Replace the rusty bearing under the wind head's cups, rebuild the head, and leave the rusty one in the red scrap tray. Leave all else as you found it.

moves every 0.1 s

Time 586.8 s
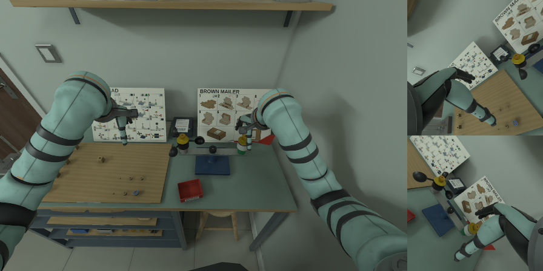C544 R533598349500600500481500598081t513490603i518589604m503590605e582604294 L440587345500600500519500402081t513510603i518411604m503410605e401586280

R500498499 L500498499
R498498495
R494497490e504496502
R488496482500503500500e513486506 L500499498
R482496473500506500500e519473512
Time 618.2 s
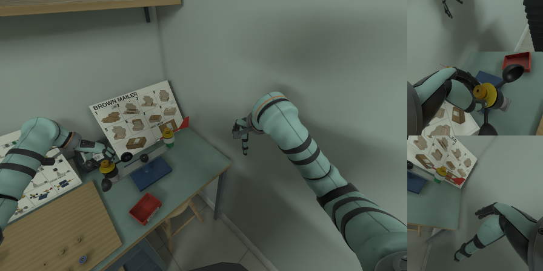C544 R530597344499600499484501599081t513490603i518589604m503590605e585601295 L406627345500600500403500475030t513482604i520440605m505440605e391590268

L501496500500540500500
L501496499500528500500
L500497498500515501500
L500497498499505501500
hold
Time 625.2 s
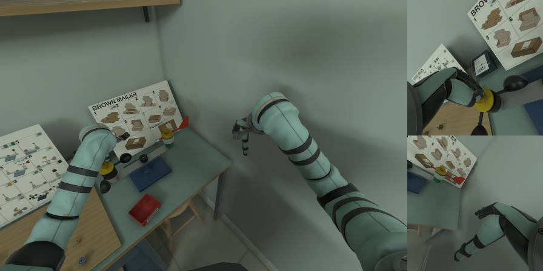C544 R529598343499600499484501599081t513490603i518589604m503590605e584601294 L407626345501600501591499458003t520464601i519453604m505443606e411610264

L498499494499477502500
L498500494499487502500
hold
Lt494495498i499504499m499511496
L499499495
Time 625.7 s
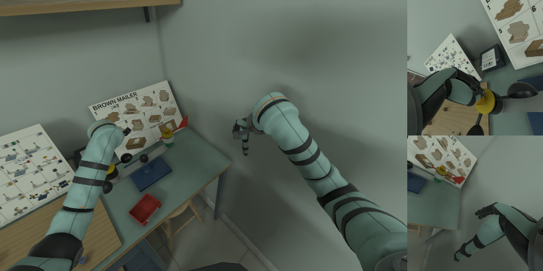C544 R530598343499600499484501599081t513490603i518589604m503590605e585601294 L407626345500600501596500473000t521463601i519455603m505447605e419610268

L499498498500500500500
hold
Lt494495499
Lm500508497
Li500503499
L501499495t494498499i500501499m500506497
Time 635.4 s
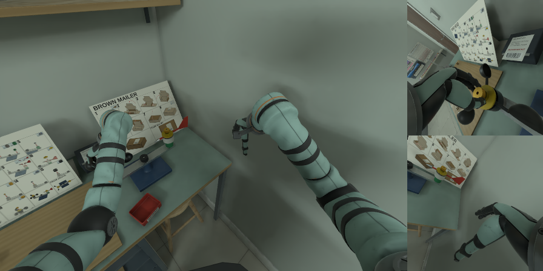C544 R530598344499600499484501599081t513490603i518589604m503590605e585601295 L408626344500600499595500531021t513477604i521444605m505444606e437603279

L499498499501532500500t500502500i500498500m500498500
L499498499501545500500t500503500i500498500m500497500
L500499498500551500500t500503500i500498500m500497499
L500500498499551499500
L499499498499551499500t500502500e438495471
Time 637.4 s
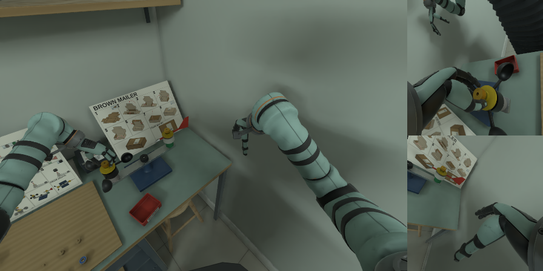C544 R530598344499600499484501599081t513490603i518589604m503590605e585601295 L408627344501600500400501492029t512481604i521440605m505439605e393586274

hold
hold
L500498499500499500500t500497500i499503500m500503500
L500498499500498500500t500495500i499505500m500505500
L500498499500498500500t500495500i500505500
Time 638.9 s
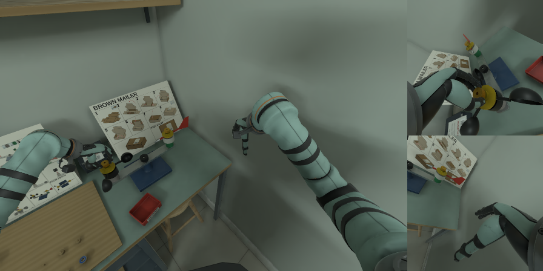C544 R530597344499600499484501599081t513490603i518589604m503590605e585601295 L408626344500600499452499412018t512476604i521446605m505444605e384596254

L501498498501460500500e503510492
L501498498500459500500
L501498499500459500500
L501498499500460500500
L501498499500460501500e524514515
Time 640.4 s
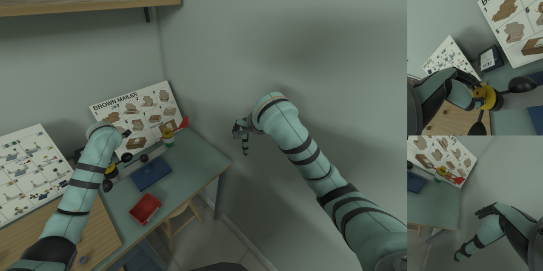C544 R530597344499600499484501599081t513490603i518589604m503590605e585601295 L408626344500600500595500468018t513476604i521446605m506445605e417610268

Lt502489497i498506498m500505498
L500498499500502500500t501496499i499502499m500502499
L500498499500509500500t500501500i500499500m500499500
L500498499500518500500t500501500m500499500e474496491
L500499498500532500500t500502500i500498500m500498500
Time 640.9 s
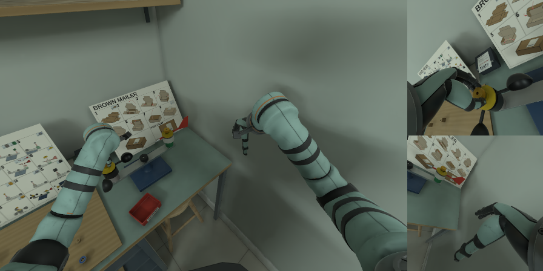C544 R530597344499600499484501599081t513490603i518589604m503590605e585601295 L408626344499600500589501455022t513478604i521444605m505443605e411610266

L500499498499545499500t500502500i500498500m500498500
L499498498499550499500t500503500i500497500m500497500
L499498498500551499500m500498500
L500498499500552499500i500498500m500499500
L500498499500552498500
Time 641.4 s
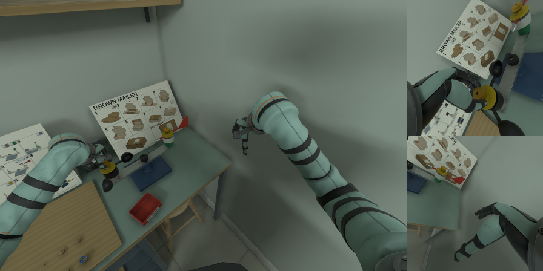C544 R530597344499600499484500599081t513490603i518589604m503590605e585601296 L408626344499600499519499402028t513481604i521441605m505440605e388601254

L499498499500551498500
L499498500501551498500i499499500
L499498500501551499500e501489513
L499497500500551499500
L500498500500550499500
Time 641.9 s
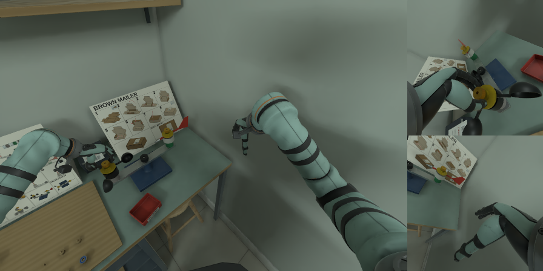C544 R530598344499600499484500599081t513490603i518589604m503590605e585601295 L408627344499600499430499428029t513481604i520440605m505440605e384593258

L501498500500551499500
L501498500500551500500
L501498500500549500500
L501497499499540500500
L501497498499529501500
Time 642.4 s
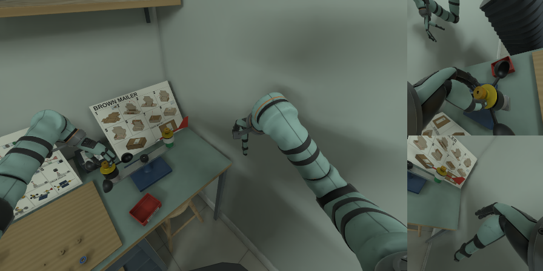C544 R530598344499600499484501599081t513490603i518589604m503590605e585601295 L408627344501600500400501510029t513481604i520440605m505440605e396581278

L501497498500515501500
L501498498500505501500
hold
hold
L500498498500499501500t500498500i500503500m500503500
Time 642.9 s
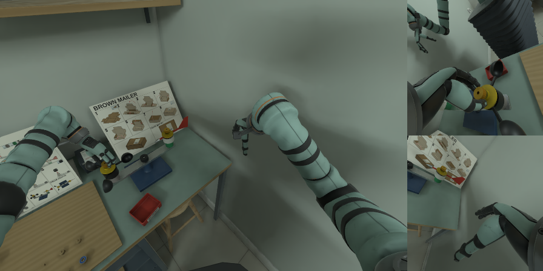C544 R530598344499600499484500599081t513490603i518589604m503590605e585601295 L408626344500600500403500524029t513481604i520440605m505440605e400578282

Lt500496500i500505500m500505500
L501499497500498500500i500505500m500505500
L501499497500496500500t500496500i500505500m500505500
L500498498500492500500t500501500i500499500m500505500
L500498498500485500500t501497499i500502499m500501499
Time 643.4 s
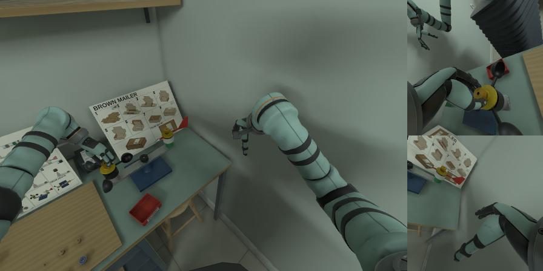C544 R530598344499600499484501599081t513490603i518589604m503590605e585601295 L408626344500600500401500517022t512479604i520444606m506445606e397580280

L500499498500474500500t501490498i499505499m500504498
L499499498500465500500t502483496i499508498m499506497
L499498498500461500500t502484496m499507497
L500498498501460500500t503485496i499509498m499509497e484520468
L501498498501460499500m500509497
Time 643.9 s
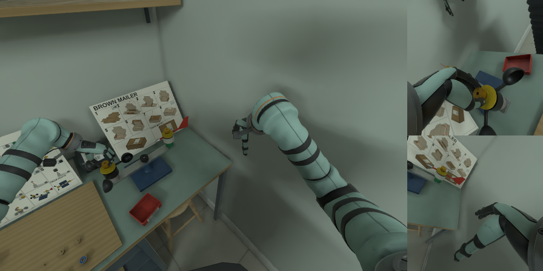C544 R530598344499600499484501599081t513490603i518589604m503590605e585601295 L408626344499600499410499456019t512476604i520445605m505445605e387590264

L501498498501460499500
L500499498501460500500
L500499498501460500500
L501498498500460500500e499509488
L501498499500460500500
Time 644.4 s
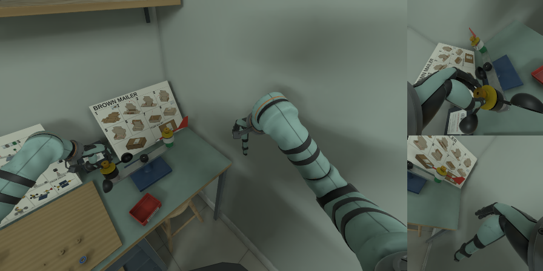C544 R530598344499600499484501599081t513490603i518589604m503590605e585601295 L408626344499600499465499406018t512476604i520446606m505445605e382595253

L501499499501460500500
L501499498501459500500
L501499498500459500500
L501499499500460501500
L501498499500460501500
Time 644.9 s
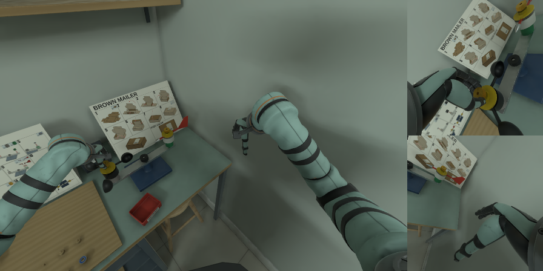C544 R530597344499600499484501599081t513490603i518589604m503590605e585601295 L408626344501600499532499405018t513476604i520446606m505445605e388600255

L501498499500460501500e534516521
L501499499500459501500
L501499499500461501500
L501499499500468501500
L501499499499477501500
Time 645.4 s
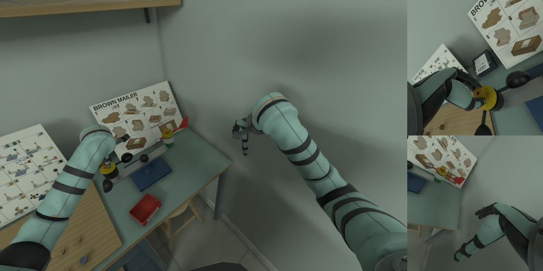C544 R530598344499600499484501599081t513490603i518589604m503590605e584601295 L408626344501600500590500455018t513477604i520446606m505446605e407608266

L501499499499488501500
hold
hold
Lt502489497i499507498m500506498
L501499499500502500500t501496499i499502499m500502499
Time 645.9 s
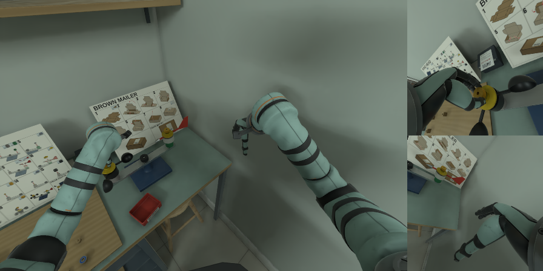C544 R530598344499600499484501599081t513490603i518589604m503590605e585601295 L408626344500600500594500465018t513477604i520446606m505446605e412608268

L501499499500509500500t500501500i500499500m500499500
L501499499500518500500t500501500i500499500m500499500e474494491
L500498499500532500500t500502500i500499500m500499500
L500499499500544499500t500503500i500498500m500498500
L499498498500549499500t500504500i500496500m500497500
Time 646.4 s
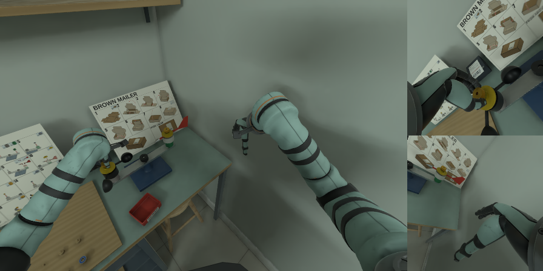C544 R530597344499600499484501599081t513490603i518589604m503590605e585601295 L408626344499600499568500427024t513479604i520443606m505443606e396604261

L499498498500551499500m500497499
L499498498500551499500t500501500i500497500
L499497499500550499500m500499500
L499497500500550499500i500500499
L499497500500551498500e495489504
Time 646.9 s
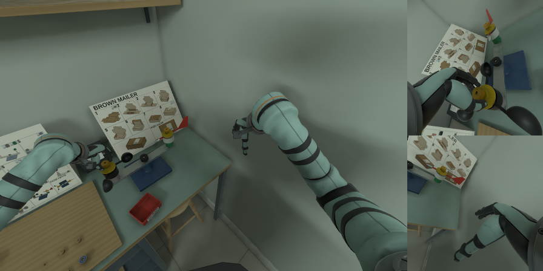C544 R530597344499600499484500599081t513490603i518589604m503590605e585601296 L408627344498600499480498402030t513481604i520439606m505439605e381594253

L499497500500551498500
L500498500500550499500
L500497501500550499500
L500497500500550499500
L501498500500550499500
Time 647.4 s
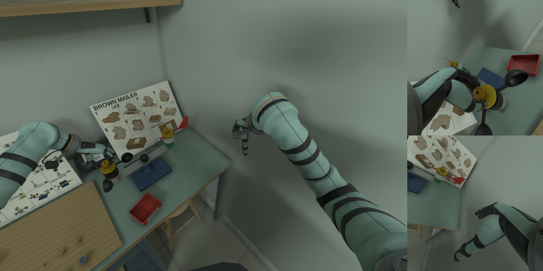C544 R530597344499600499484500599081t513490603i518589604m503590605e585601295 L408626344499600499413499452029t513481604i520440605m505439605e386588265

L502498500500549500500
L502497500500540500500
L502497499499529500500
L501497498499516501500
hold
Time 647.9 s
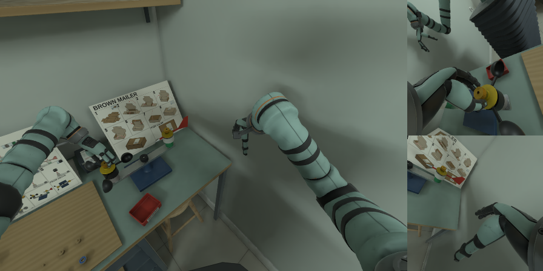C544 R530598344499600499484501599081t513490603i518589604m503590605e585601295 L408626344501600500402501522029t513481604i520440605m505439605e399578281

hold
hold
L501499498t500498500i500502500m500503499
L501499498500499501500t500495500i500504500m500505499
L500498497500498500500m500505500
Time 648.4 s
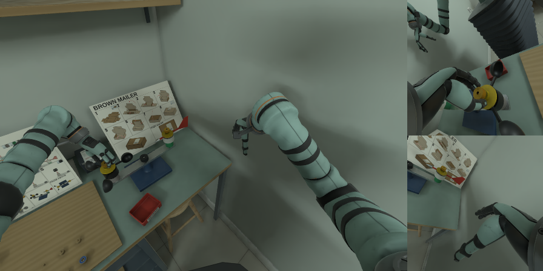C544 R530598344499600499484501599081t513490603i518589604m503590605e585601295 L408626344499600500403500523025t513480604i520441605m505442605e399578282

L500498497500496500500t500496500i500504500m500504500
L500499498500492500500t500501500i500504500m500499500
L500499498501485500500t501500500i499499500m500501500
L500499498501474500500t501493499i499501500m500503499
L500498498500465500500t501486497i499504499m500506498
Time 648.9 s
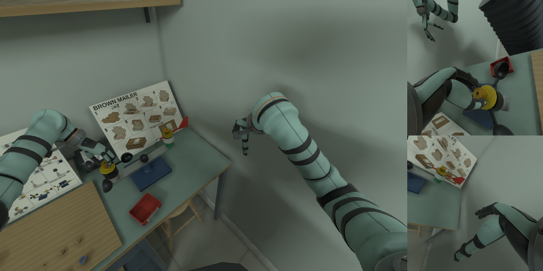C544 R530598344499600499484501599081t513490603i518589604m503590605e585601295 L408626344499600500400499498022t513478605i520443605m505444605e392583274

L500498498500461500500t501483495i499507498m500508497
L501498498501459499500t502485495e483518467
L501498498501459499500t503485495i499508498m500510497
L501498499501459500500
L501498499501459500500
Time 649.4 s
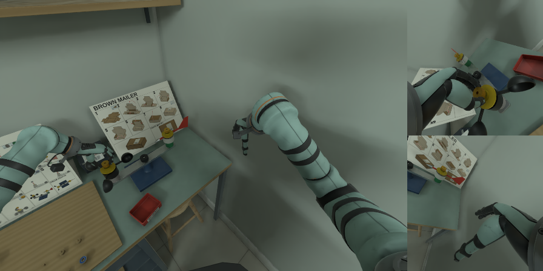C544 R530598344499600499484501599081t513490603i518589604m503590605e585601295 L408626344499600499424499435018t512475604i520444605m505444605e382590258

L501498498501459500500
L501499498501460500500e498508488
L501499499501460500500
L501498499501459500500
L501498499501459500500
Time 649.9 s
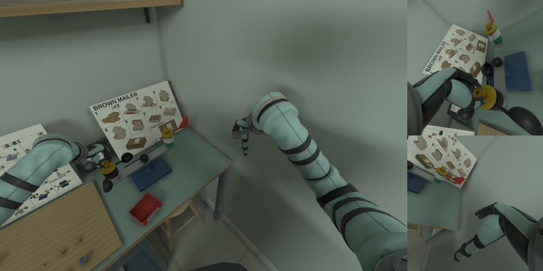C544 R530597344499600499484501599081t513490603i518589604m503590605e585601295 L408626344499600500497500400018t513475604i520445605m506444605e381594252

L501498499500459500500
L501498499500459500500
L501499499500459501500e527516520
L501498499500459501500
L501498499500459501500
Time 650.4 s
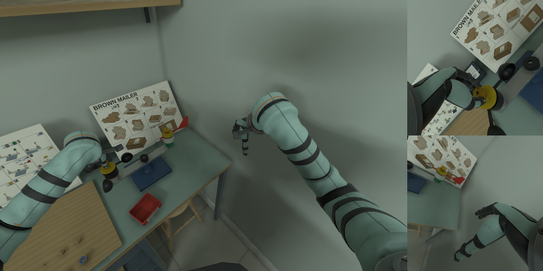C544 R530597344499600499484501599081t513490603i518589604m503590605e585601295 L408626344500600500568500426018t513475604i521444605m506445605e393601260

L501499500500460501500
L501498499500467501500
L501498499500476501500
L500499499500487501500
hold
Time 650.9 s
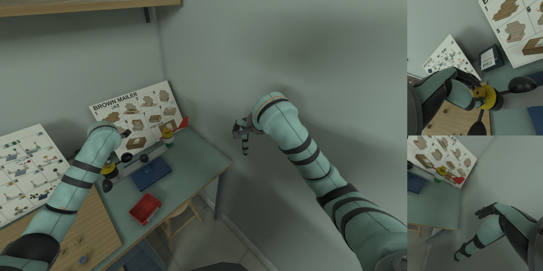C544 R530597344499600499484501599081t513490603i518589604m503590605e585601295 L408626344500600500595500469018t513476604i520445605m506445605e409606268

hold
Lt501488497i499506499m499508497
Lt501490498i499505499m499507498
Lm500507497
hold
Lm500506497
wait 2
Lt501494499i499502499m500503499
L500498499500502500500t500501500i500501500m501500500
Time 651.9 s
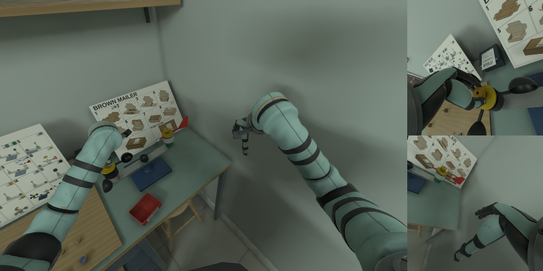C544 R530597344499600499484501599081t513490603i518589604m503590605e585601295 L408626344500600500595500470020t513477605i520444605m505444605e410606268

L500499499500509500500i500499500m500499500
L500499499500518500500t500502500i500498500m500499500
L499498499500533500500t500502500i500498500m500498500
L499498498500546499500t500503500i500497500m500498500
L499499497499551499500t500503500i500497500m500497500
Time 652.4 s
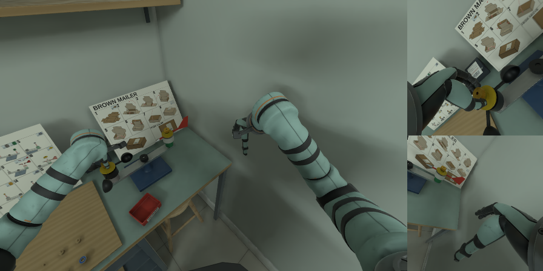C544 R530597344499600499484501599081t513490603i518589604m503590605e585601295 L408626344499600499564500423026t513480605i520441605m505441605e394601261

L499498498500552499500m500498500
L499498499500553499500
L500498499500553499500
L500498499500553499500
L499498500500552498500
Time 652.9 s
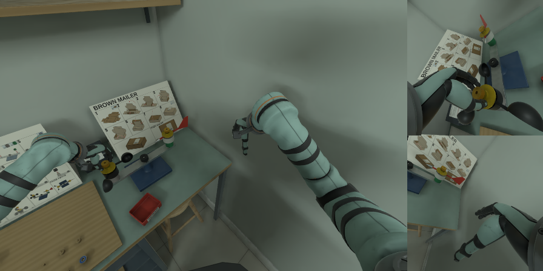C544 R530597344499600499484501599081t513490603i518589604m503590605e585601295 L408627344498600499480498402029t513482605i520440605m505440605e380591253

L499497500500552498500
L499497500500552499500
L500497500500552499500
L501498500500552499500
L502498500500553499500
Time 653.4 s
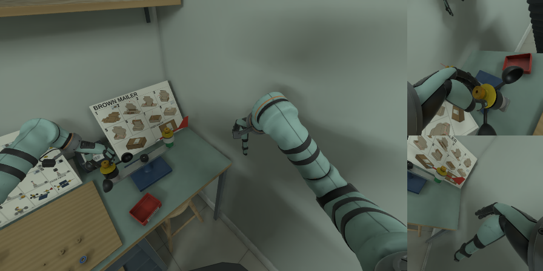C544 R530597344499600499484501599081t513490603i518589604m503590605e585601295 L407627344499600500404499472029t513482605i520440605m505440605e385586265

L502497500500551499500
L502497499499541500500
L502497498499530501500
L501497498500517501500
hold
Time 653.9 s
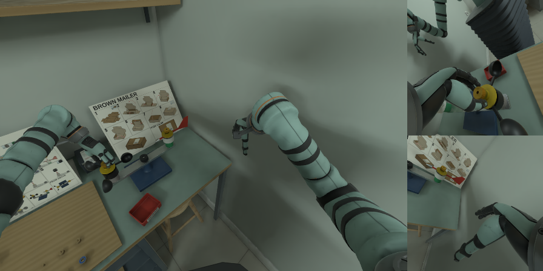C544 R530598344499600499484501599081t513490603i518589604m503590605e585601295 L407626344500600500404500528029t513482605i520440605m505440605e399576282

hold
hold
L501499498t500496500i500503500m500503500
L502499498499499500500t500493500i500505500m500505500
L501498498500498500500i500506500m500505500
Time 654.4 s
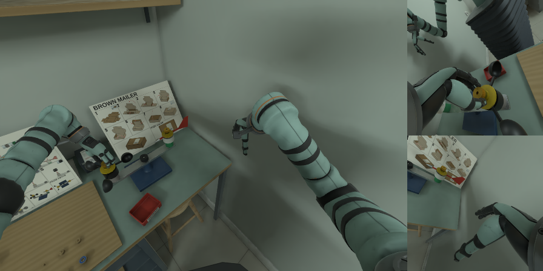C544 R530597344499600499484501599081t513490603i518589604m503590605e585601295 L408626344500600499404500527022t513478605i520443605m505443605e400576283

L501498498500496500500t500494500i500506500m500505500
L501498498500491500500t500498499i499501499m500501499
L500498498500485500500t501491497i499503498m500503498
L500499498500475500500t502485495i499506498m500506497
L500498498501465500500t503482494i499508498m500508497
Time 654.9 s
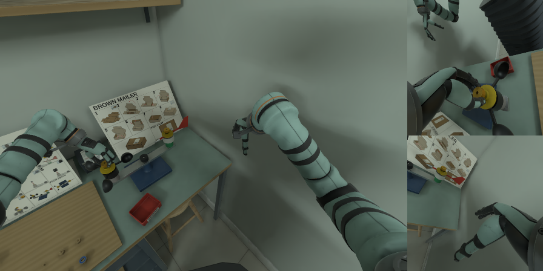C544 R530597344499600499484501599081t513490603i518589604m503590605e585601295 L408626344499600499400499496019t512476604i520445605m506444605e393581276

L501498498501460500500
L501498498501460500500t502484495
L501498498501460499500
L501498498501459499500t503484495m499508497e486511472
L501498499501459500500
